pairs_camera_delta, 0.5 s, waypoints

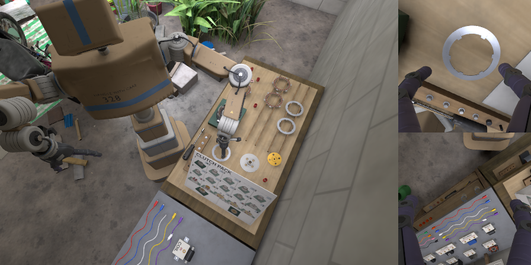R -445 108 718, 4 39 92, 93 -35 11, 126, tips 0 -74 146, 0 74 147. L 128 83 1098, 3 38 92, 4 92 -38, 95, tips 0 56 146, 0 -55 146. Base. Camera 1961, -4 -39 -92

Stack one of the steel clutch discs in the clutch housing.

R: position x=+1 y=-1 z=+0 rotation rx=+0.0 ry=+0.1 rz=-0.1 | L: position x=-1 y=+9 z=+2 rotation rx=-0.4 ry=+0.4 rz=+0.1 grip=+1 thumb thumb_x=+0 thumb_y=+0 thumb_z=+0 index index_x=+0 index_y=-1 index_z=+0 | base forward=+0 left=+0 turn_left=+0.0
